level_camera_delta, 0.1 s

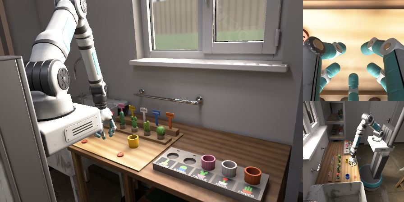R -284 522 1098, 1 100 0, 0 0 100, 48, tips 0 -32 146, 30 -10 146, 19 25 146, -19 26 147, -30 -10 146. Base. Camera 1383, -2 31 95, 100 7 0

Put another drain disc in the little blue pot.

R454506526500500501499t500500501i500500501m500500500r500499499l500500500
